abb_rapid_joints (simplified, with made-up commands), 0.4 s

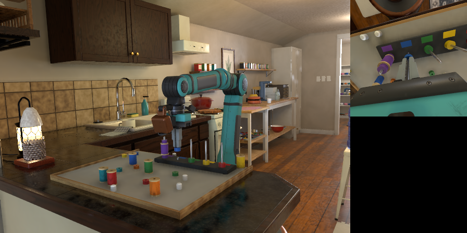R joints -24 -16 110 1 86 1, 438 197 94, 0 0 -100, -39 92 0, 6. Camera 1010 1173 337, -50 -86 -12, -86 51 -4
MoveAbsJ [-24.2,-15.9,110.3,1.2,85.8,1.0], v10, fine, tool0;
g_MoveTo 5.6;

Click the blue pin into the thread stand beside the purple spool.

MoveAbsJ [-24.1,-16.1,111.7,1.1,84.5,1.0], v30, fine, tool0;
g_MoveTo 0.0;
